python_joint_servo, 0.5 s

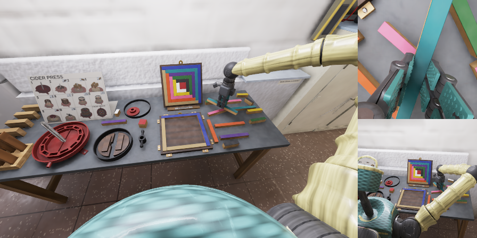R joints 130 47 30 102 -68 -60 -5, 735 -381 798, 0 -2 -100, 64 -76 1, 21. Torso joints 499. Base. Camera 129 -11 1347, 68 -9 -73, -13 -99 0
arm.servo_j([2.273, 0.823, 0.530, 1.789, -1.182, -1.054, -0.085])
arm.gripper.move(0.021)
torso.move(0.499)
base.move(0.000, 0.000, 0.000)

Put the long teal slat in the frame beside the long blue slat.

arm.servo_j([2.339, 0.712, 0.495, 1.996, -1.161, -0.957, 0.489])
arm.gripper.move(0.013)
